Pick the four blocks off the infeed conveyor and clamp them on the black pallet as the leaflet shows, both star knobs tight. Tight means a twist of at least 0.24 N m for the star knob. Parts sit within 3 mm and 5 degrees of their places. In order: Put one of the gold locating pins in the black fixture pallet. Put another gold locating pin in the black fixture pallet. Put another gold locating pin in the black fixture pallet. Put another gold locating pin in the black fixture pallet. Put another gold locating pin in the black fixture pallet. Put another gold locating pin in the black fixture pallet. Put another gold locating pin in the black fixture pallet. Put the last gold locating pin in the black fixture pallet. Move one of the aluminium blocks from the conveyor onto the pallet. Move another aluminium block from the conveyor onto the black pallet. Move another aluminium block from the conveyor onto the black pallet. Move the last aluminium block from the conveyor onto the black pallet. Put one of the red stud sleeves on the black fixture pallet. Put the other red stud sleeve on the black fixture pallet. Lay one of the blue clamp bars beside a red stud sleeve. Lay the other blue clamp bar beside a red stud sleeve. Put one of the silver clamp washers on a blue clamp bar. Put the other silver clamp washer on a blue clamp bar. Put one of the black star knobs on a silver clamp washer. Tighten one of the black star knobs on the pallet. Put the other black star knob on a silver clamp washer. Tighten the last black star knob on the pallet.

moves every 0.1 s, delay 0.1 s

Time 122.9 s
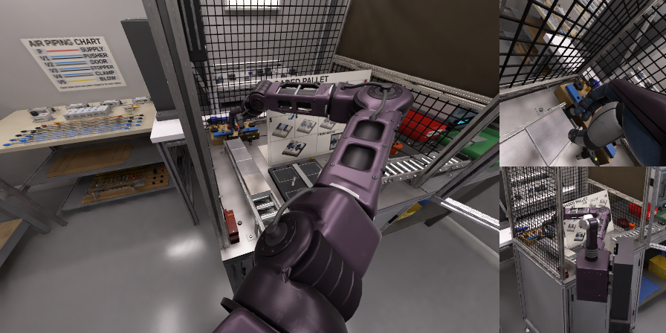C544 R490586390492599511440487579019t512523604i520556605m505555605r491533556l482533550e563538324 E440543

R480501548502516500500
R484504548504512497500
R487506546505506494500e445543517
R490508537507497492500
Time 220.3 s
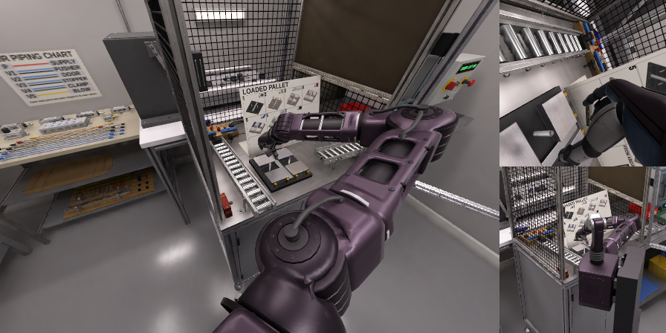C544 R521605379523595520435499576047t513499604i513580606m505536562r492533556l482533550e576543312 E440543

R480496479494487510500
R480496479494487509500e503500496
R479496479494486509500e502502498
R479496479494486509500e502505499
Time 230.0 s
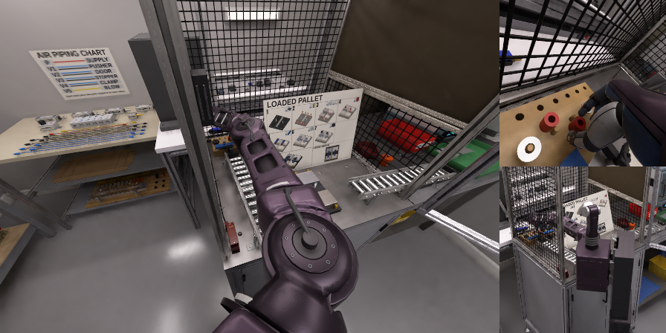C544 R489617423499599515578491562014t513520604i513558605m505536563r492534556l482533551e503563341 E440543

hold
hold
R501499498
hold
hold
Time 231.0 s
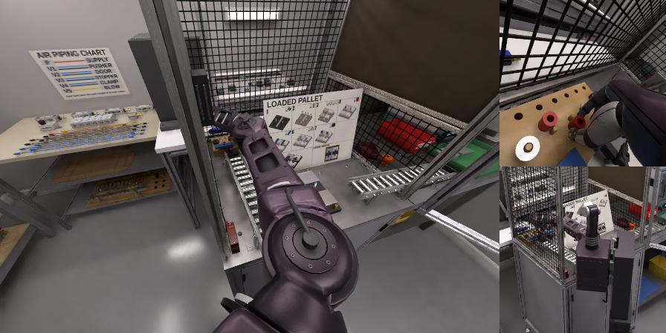C544 R490617422499599515578491562008t513525604i513554606m505536563r492534556l482533551e504563342 E440543

Rt500503499i500496499m500500499l500500499
Rt500507498i501492497m500500498r500500498l500500498
Rt501508497i502491496m500500497l501500498
Rt501511497i502491497r500500497l501500498
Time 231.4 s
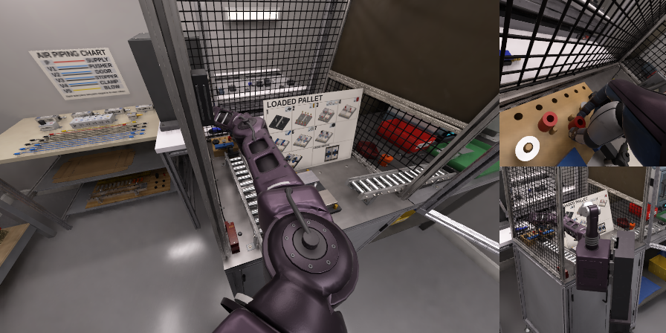C544 R490617422499599515578491562006t513525604i513551605m505537561r492534554l482533549e505563342 E440543

Rt501509497i501493498m500500497l501500498
Rt501506499i500496500r500500498l500500498
Rt501505499i500496499m500500497r500500498l500500498
Rt500504499l500501499
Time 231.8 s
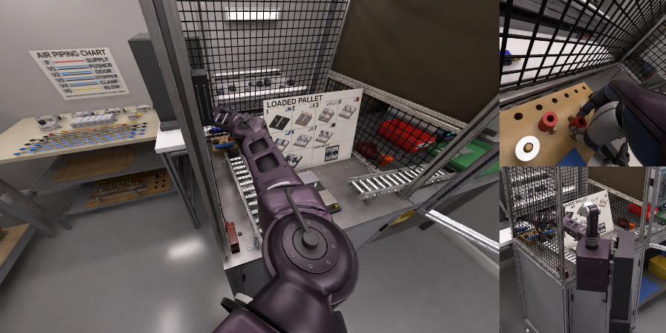C544 R490617422499599515578491562006t513526604i513553606m505537558r492534552l482533547e505563342 E440543

R501496498500499500500i500494498r500501499l500501499
R500490497500497500500
R500485496500494500500
R500485497500489500500
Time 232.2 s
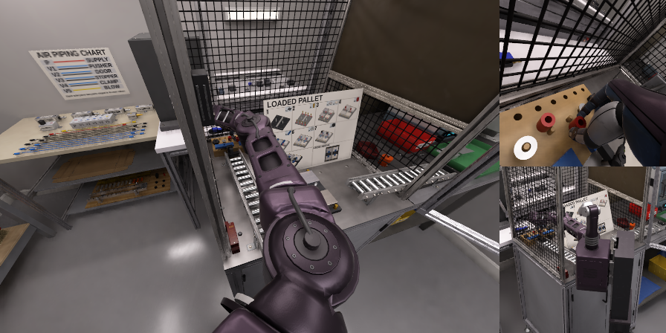C544 R489615422499599515576491564006t513526604i513552605m505537557r492535551l482534546e507562342 E440543

R501487498500486500500
R501488499500485500500
R500489499500487500500
R500491498500490501500
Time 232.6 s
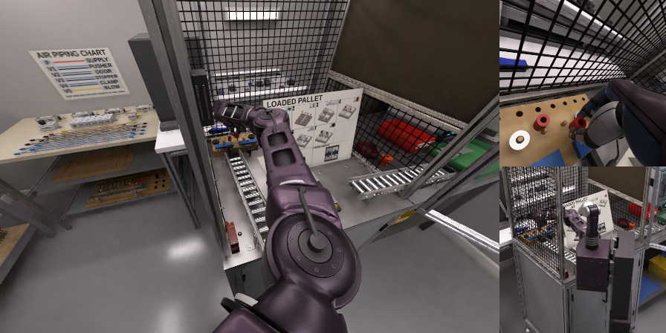C544 R490609422497599514562491578006t513526604i513552605m505537556r492535551l482534546e517558343 E440543

R500494498500494501500
R500497499500497500500
R500499499
hold
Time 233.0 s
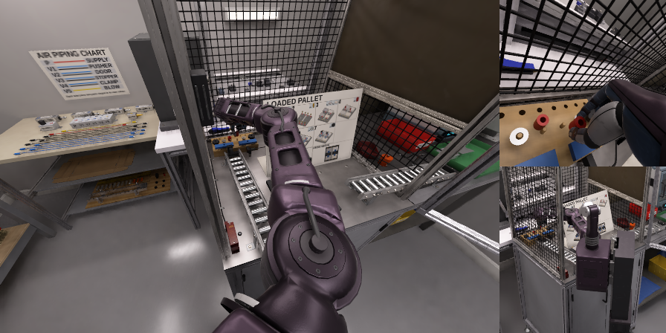C544 R489608422495599514555491583006t513526604i513552605m505537556r492535551l482534546e521557343 E440543

hold
R499498497500496499500
R497497496501490499500
R496496495501486499500
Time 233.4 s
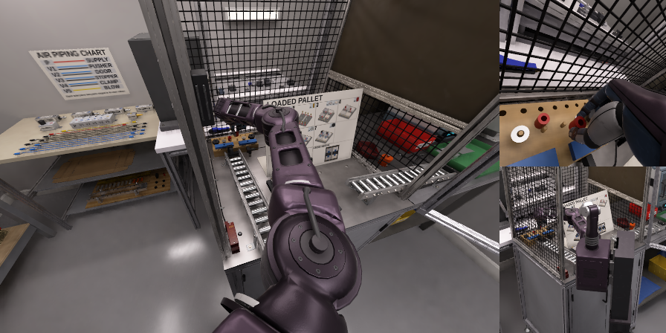C544 R489607421495599514551491585006t513526604i513552605m505537556r492535551l482534546e522557343 E440543

R495496493501483498500
R494495493501482497500
R494495494501482497500
R495496494501482498500
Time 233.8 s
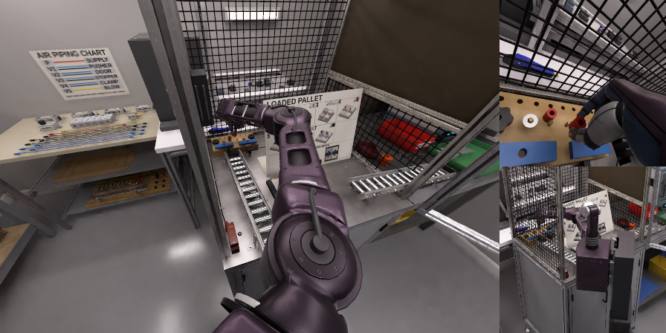C544 R487606419495599514528488595006t512526604i513552605m505537556r492535551l482534546e529556342 E440543

R495496493501481498500
R495495493500481498500
R495495493500482498500
R495496491501482498500
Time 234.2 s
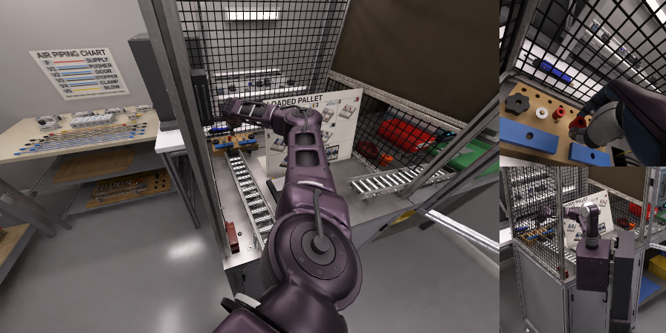C544 R484604417495599513500487599006t512526604i513552605m505537556r492535551l482534546e535556341 E440543

R497496488501482498500
R499496484501482498500
R501496480501481498500
R504496474500481499500
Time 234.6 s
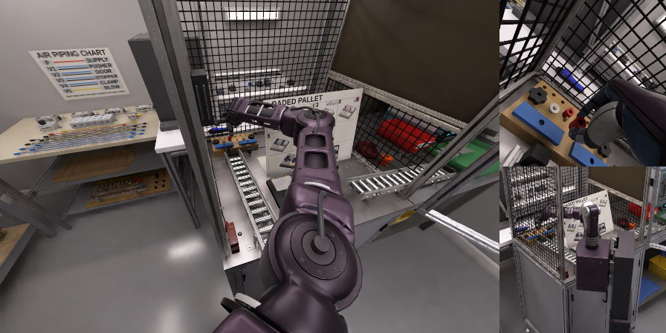C544 R483603410495599513469486594006t512526604i513552605m505537556r492535551l482534546e544557338 E440543

R508497467500482500500t501507499
R513498459500482500500t501508498i501494498
R516499454499481500500i501493498m500501499r500500499l500500499
R518499452499481500500t501509498i502492498m500501498r500501498
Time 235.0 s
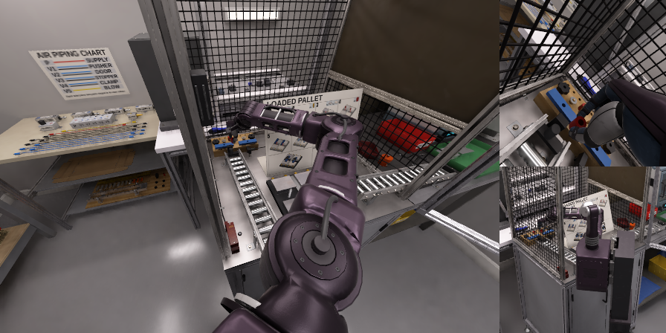C544 R487602396492599513447485583005t513526604i513552605m505537556r492535551l482534546e555558332 E440543

R519499451499482500500t501509497i502491497l500501498e536514472
R520500450499482500500m500500498r500501498e536516469
R520501451499481500500m500500498e531511469
R521501452499481499500l500500499e530507467
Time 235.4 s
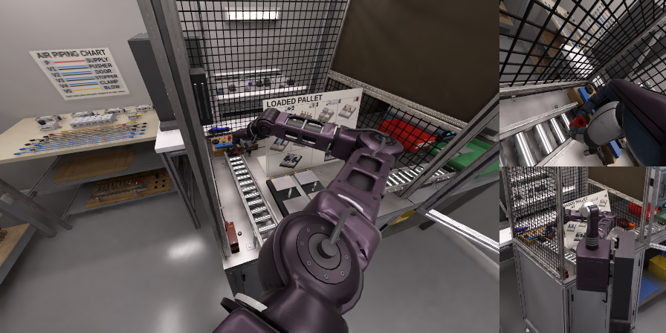C544 R496602373489599510423485563005t513527604i514551605m505538554r492536548l482535544e574563316 E440543

R519500455499483500500e523506470
R515500463498486500500e519505474
R510500474498490500500e512504482
R505501487499495499500
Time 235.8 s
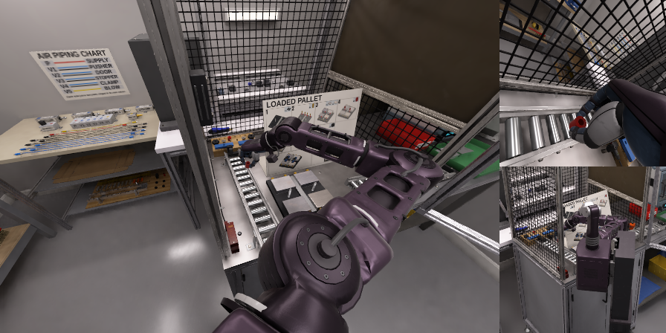C544 R502601358487599508413485547005t513526604i514551605m505538553r492536548l482535543e581565307 E440543

Rt501508498i500493498r499500499
Rt501505499i500496499m500500501r499500500l500500501
Rm500500502r500499501l501499502
Rt501505499m500499503r500499502
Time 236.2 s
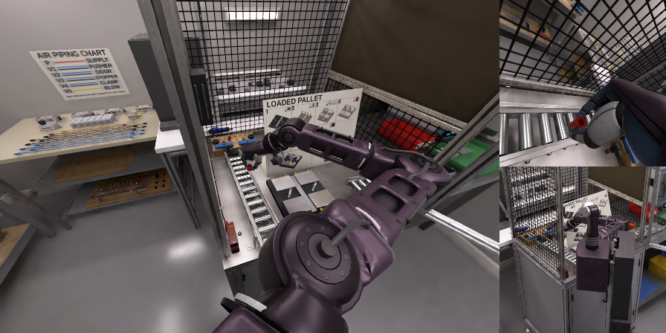C544 R503601356487599507411486544006t513526604i513552605m505537553r491536548l481535543e582565304 E440543

Rr500499502l501499502
R498500500
R497501500
hold
hold
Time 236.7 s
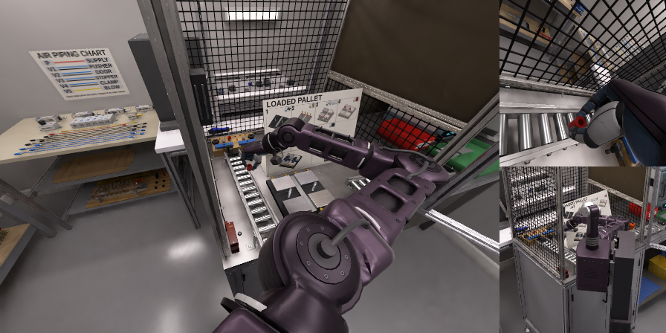C544 R502602356488599507411486544006t513526604i513552605m505536556r491535550l482534545e582565305 E440543

hold
B498499496
B492496483
B484492465
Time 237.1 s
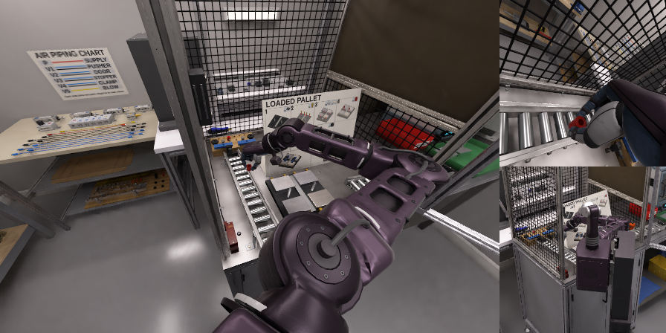C544 R503602356488599506411486544006t513526604i513552605m505536556r491535550l482534545e584565305 E440543

B478489450
B473487441
B472487439
B473488442
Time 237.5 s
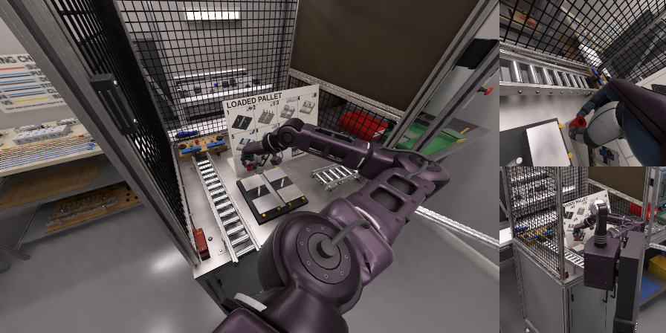C544 R503602356488599506411486544006t513526604i513552605m505536556r491535550l482534545e578565306 E440543

B479490453
B485493467
B493497485
hold
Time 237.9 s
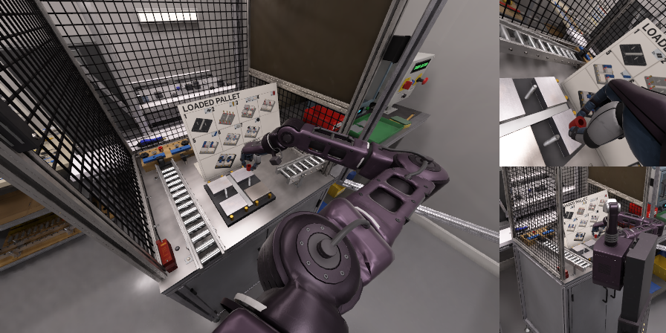C544 R502602356487599507411486544006t513526604i513552605m505536556r491535550l482534545e580565306 E440543

hold
R499500500
hold
hold
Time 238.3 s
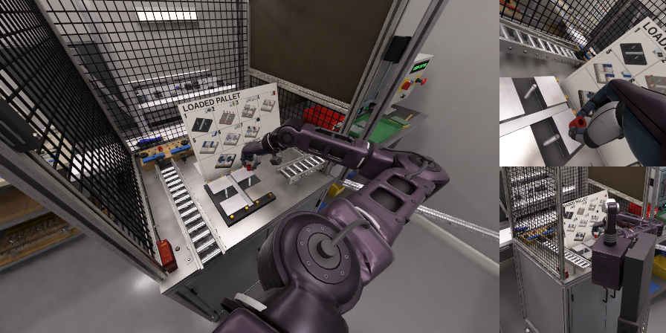C544 R503602356488599507411486544006t513526604i513552605m505536556r491535550l482534545e582565305 E440543

hold
hold
R498500499499496500500
R499500499499491499500
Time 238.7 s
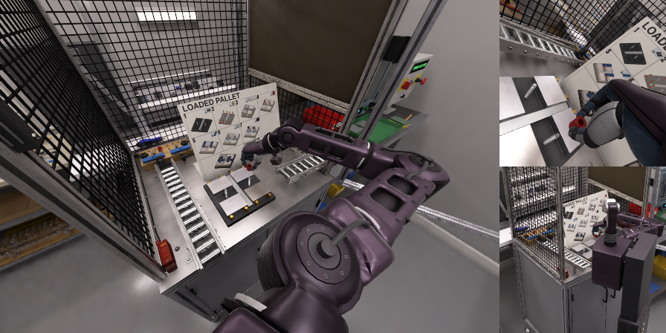C544 R503602356488599506411486544006t513526604i513552605m505536556r491535550l482534545e582565305 E440543

R499500500498486498500
R499501500498484498500
R498501500498483499500
R499500500497482499500
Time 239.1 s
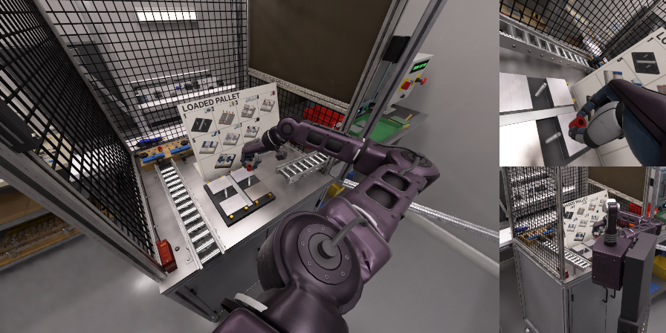C544 R503602356489599500403489521006t513526604i513552605m505536556r491535550l482534545e579565309 E440543

R499500499497482499500
R498500499498483499500
R498500500498483498500
R499501500498482498500
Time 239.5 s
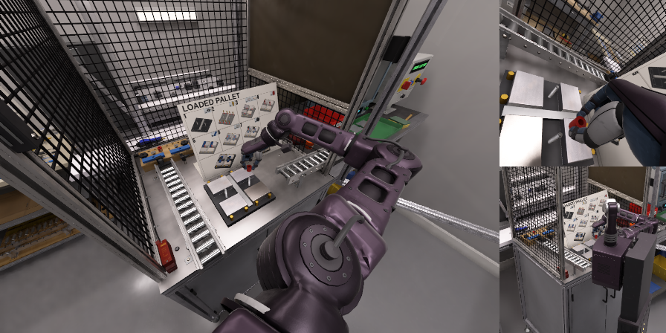C544 R502602356490599494400490498006t513526604i513552605m505536556r491535550l482534545e576565313 E440543

R499506499497483498500
R498511499498485499500
R498516500499490499500
R499518499
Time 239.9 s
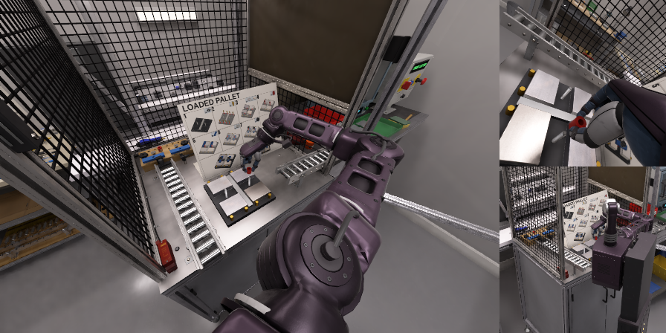C544 R502606356494599489404491475006t513526604i513552605m505536556r491535550l482534545e571564319 E440543

R500512499500499499500
R500504499
hold
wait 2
R499500499
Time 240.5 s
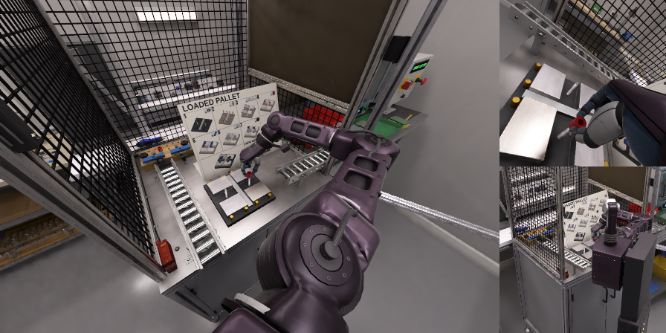C544 R503610356495599489404493473006t513526604i513552605m505536556r491535550l482534545e570563321 E440543

R499501499
R500502499
hold
R499500499
hold
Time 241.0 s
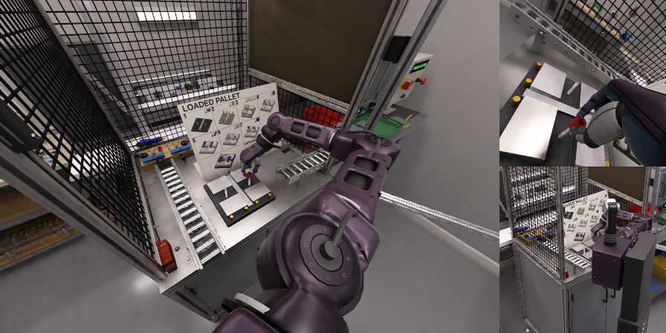C544 R503611356495599489404492473006t513526604i513552605m505536556r491535550l482534545e570563321 E440543

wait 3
R499500499
R499501499
R499502499
R500502499
R500502499
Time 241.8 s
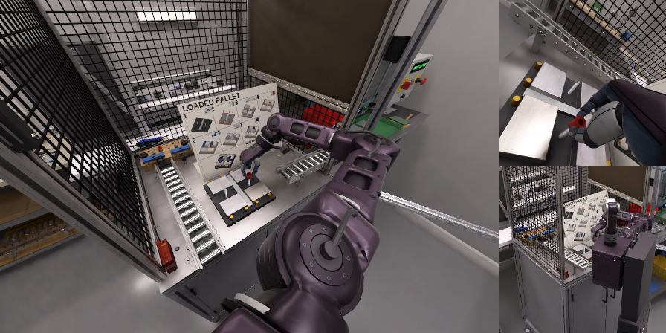C544 R503612356495599489404493473006t513526604i513552605m505536556r491535550l482534545e570564321 E440543

R499503499
R499504499
R499505499
R499505499
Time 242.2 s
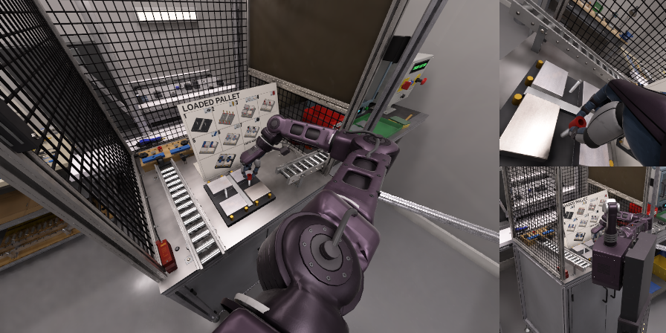C544 R503613355495599489404492473006t513526604i513552605m505536556r491535550l482534545e570564321 E440543

R499505499
R499505499
R499505500
R499505500
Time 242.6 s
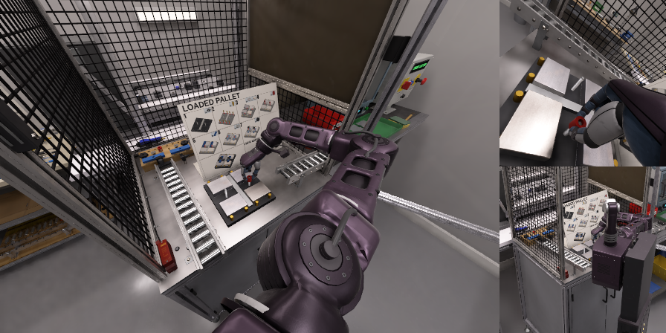C544 R503616356495599489404492473006t513526604i513552605m505536556r491535550l482534545e570564321 E440543

R499505499
R499505499
R499505499
R499505499
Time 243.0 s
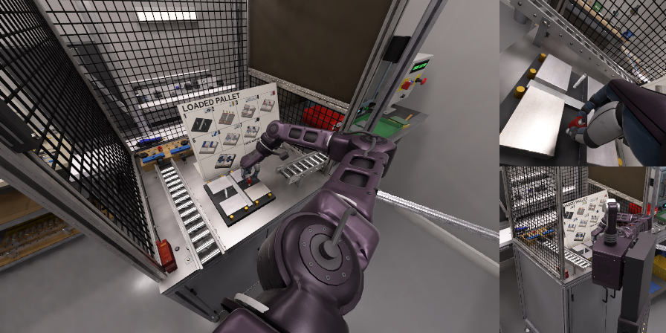C544 R503618356495599489404493473006t513526604i513552605m505536556r491535550l482534545e569564321 E440543

R499505499
R499504499
R500504499
R500505499
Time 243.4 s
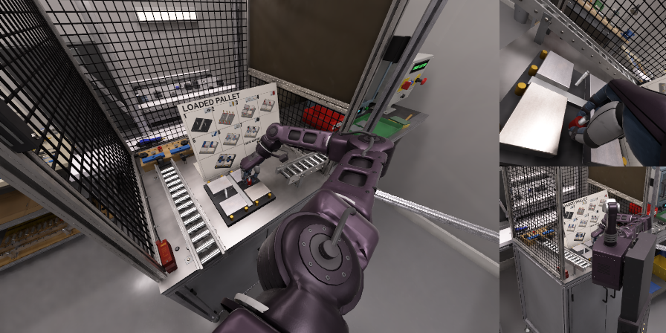C544 R503620355495599489404492473006t513526604i513552605m505536556r491535550l482534545e569564321 E440543

R499505499
R499504500
R499503500
R499501499
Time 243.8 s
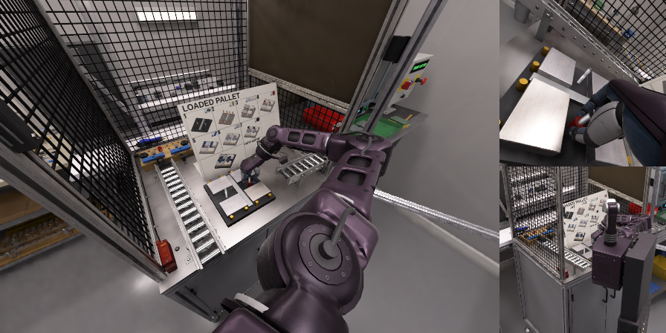C544 R503622356495599489404492473005t513526604i513552605m505536556r491535550l482534545e569564322 E440543

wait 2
Rt499504499i500497499m500500501r500500501
Rt500501500i500499500r500500501
Rt500499500i500501500m500500499r500500499
Rt500497500i500503500m500500499r500500499
Rt500497500
hold
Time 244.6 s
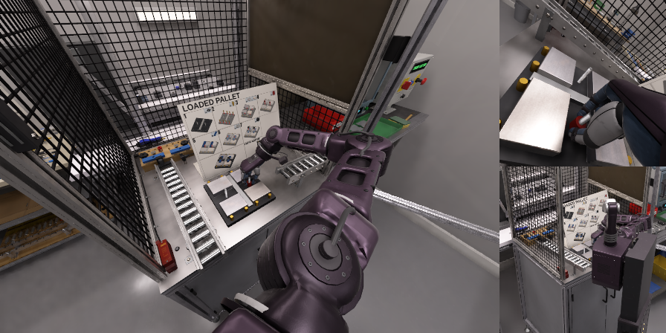C544 R503622356495599489404493473009t513524604i513554605m506536555r492535550l482533546e569564322 E440543

hold
Rm500500501
R499499499
R499498499
R500496499
R499485499
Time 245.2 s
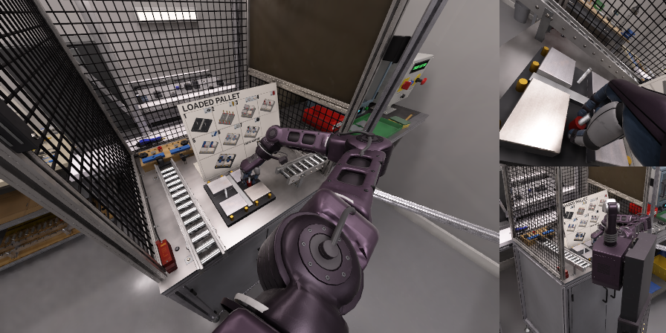C544 R503622355495599489404493473011t513523604i513556605m506536556r492535550l482533546e569564322 E440543

R498472499500501501500m500500502r500500502l500500501
R498468499501507501500i500501500m500501503r500499504
R498470500502513501500m500501503l500500501
R499478502502516501500m500501503l500500501
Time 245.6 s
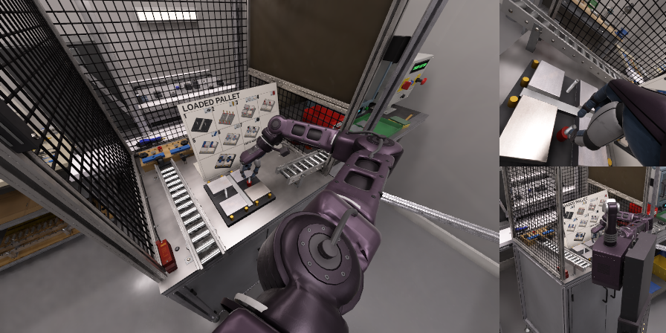C544 R502609356493599491402492483012t513523604i513557605m506537559r492534553l482533547e572563318 E440543

R500488503502518501500r500500502l500500501
R500493503502518502500l500500501
R499493502503518502500m500500501l500500501
R499493502503519501500l500500501
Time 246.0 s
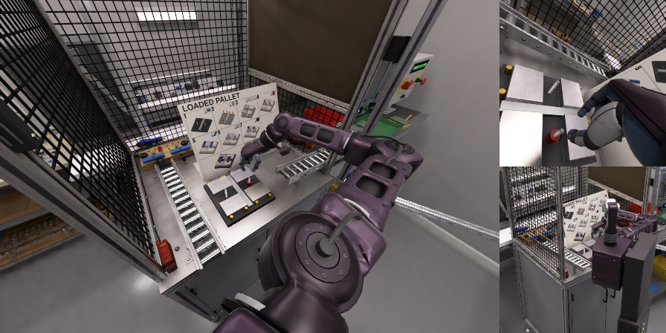C544 R502605357490599496401490506012t513523604i513557605m506537561r492534555l482533548e576563314 E440543

R500494503502519501500m500500501l500500501
R500494503502518502500l500500501
R499495502503517502500m500499501e506499491
R499495501502513501500l501500501e504500494
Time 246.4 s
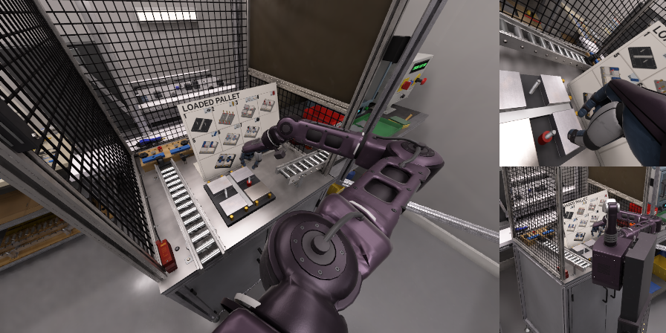C544 R503603359488599504408487536012t513523604i513557605m506537562r492534555l481533549e581561308 E440543

R499496501501509501500e502497497
R499498501501505500500
hold
hold
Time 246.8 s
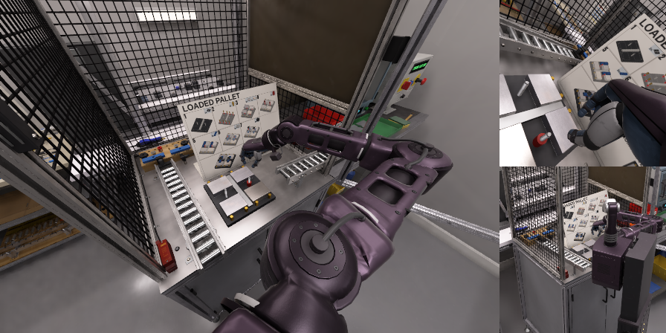C544 R503602360487599506411486544011t513523604i513557605m506536562r492534555l482533550e581559307 E440543

B501500501
B504503510
B511508526
B518512542
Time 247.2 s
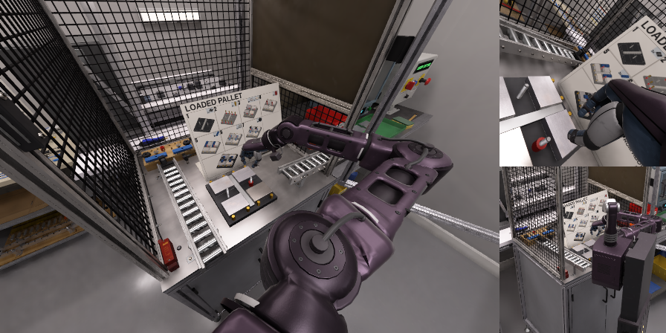C544 R502602360487599506411485544011t513523604i513557605m506536562r492534555l482533550e579560307 E440543

B524516555
B526518561
B526518560
B523516553
